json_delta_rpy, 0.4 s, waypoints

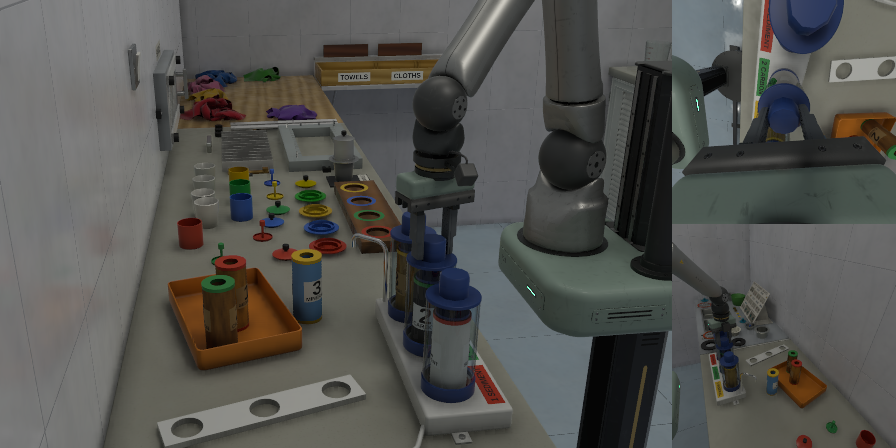R 350 207 210, 0 0 -100, 95 30 0, 41. Base. Camera 635 1209 660, -12 -92 -37, -99 13 0

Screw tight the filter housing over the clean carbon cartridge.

{"arm": {"position": {"x": 0.0, "y": 0.0, "z": -0.8}, "rotation": {"roll": 0.0, "pitch": 0.0, "yaw": -54.8}, "grip": 0.28}}
